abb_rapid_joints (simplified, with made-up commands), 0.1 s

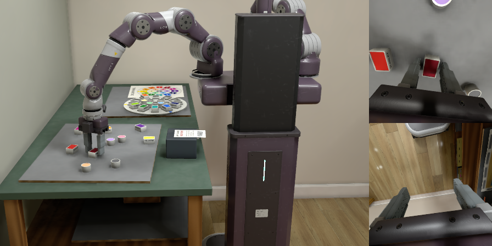R joints -23 36 24 97 0 22 23, 411 -35 77, 0 0 -100, 0 100 0, 94. L joints 116 48 33 65 0 34 38, -146 606 32, 0 1 -100, -43 -90 -1, 42. Torso joints 738. Base. Camera -1643 347 637, 95 -4 -32, -4 -100 0
T_ROB_R: MoveAbsJ [-23.4,36.0,24.4,97.5,0.1,22.3,23.3], v10, fine, tool0;
T_ROB_R: g_MoveTo 94.0;
T_ROB_L: MoveAbsJ [116.4,47.5,33.0,65.1,0.1,33.7,37.8], v10, fine, tool0;
T_ROB_L: g_MoveTo 42.4;
Set_torso [738.2];
Set_base [0.0,0.0,0.0];

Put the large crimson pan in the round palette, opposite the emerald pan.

T_ROB_L: MoveAbsJ [116.4,47.5,33.0,65.1,0.0,33.7,37.9], v10, fine, tool0;
T_ROB_L: g_MoveTo 24.4;
Set_base [-0.1,-0.1,0.0];
